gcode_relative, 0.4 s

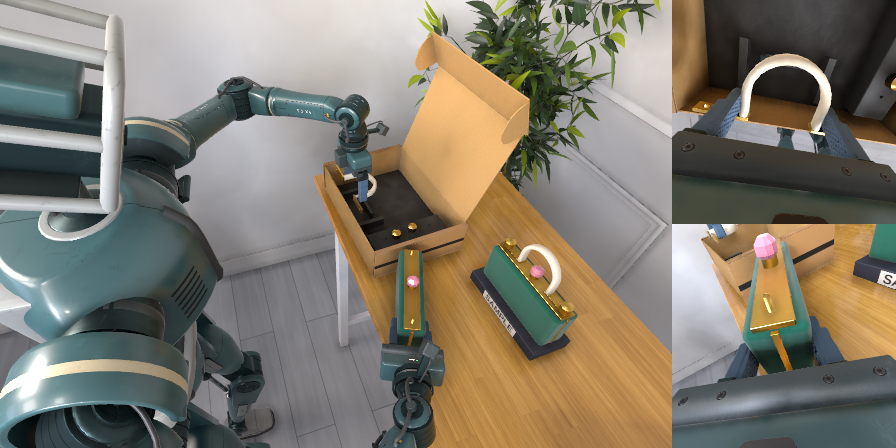R 494 -68 53, 31 90 -30, 94 -33 0, 52. L 474 316 111, 4 -1 -100, 14 -99 2, 91. Base. Camera 285 -415 777, 12 67 -73, 98 -21 -2

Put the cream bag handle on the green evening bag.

T1 G91 G1 X0.0 Y0.0 Z0.0 A0.0 B0.0 C0.0 S41.9
T2 G91 G1 X2.7 Y-6.4 Z31.4 A-4.6 B-10.6 C-8.5 S81.3
